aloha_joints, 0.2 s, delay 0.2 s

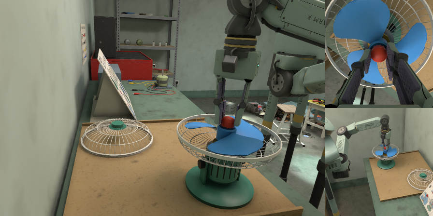R joints -71 107 70 100 69 106 -67, 668 146 199, 0 0 -100, 54 -84 0, 28. Torso joints 618. Base. Camera 1044 502 380, -46 -82 -33, -88 48 5
[-1.248, 1.876, 1.226, 1.737, 1.199, 1.844, -1.162, 0.23, 0.618, 0.000, 0.000, 0.000]

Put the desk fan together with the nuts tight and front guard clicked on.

[-1.249, 1.880, 1.230, 1.735, 1.197, 1.840, -0.207, 0.12, 0.618, 0.000, 0.000, 0.000]
